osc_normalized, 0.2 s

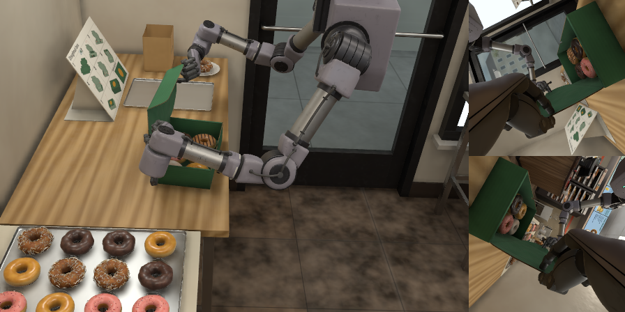R 576 -195 1057, 71 67 -22, -68 73 3, 0, tips 15 37 123, 21 54 125, 5 44 70, -11 40 62, -27 38 56. L 573 198 1058, 72 -66 -22, 67 74 -2, 0, tips 15 -38 123, 21 -54 125, 5 -44 71, -11 -40 63, -27 -37 56. Base. Camera 219 1504 1922, 6 -82 -57, -99 -11 5

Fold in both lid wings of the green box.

[-0.086, 0.032, 0.000, 0.137, -0.002, -0.095, 1.00, 0.000, 0.000, 0.000, -0.001, -0.009, -0.002, 0.000, 0.000, -0.011, 0.000, 0.000, -0.010, 0.000, 0.000, -0.010, -0.086, -0.034, -0.006, -0.139, -0.002, 0.095, 1.00, 0.000, 0.000, 0.000, 0.000, 0.000, 0.000, 0.000, 0.000, -0.010, 0.000, 0.000, -0.010, 0.000, 0.000, -0.010, 0.000, 0.000, 0.000]
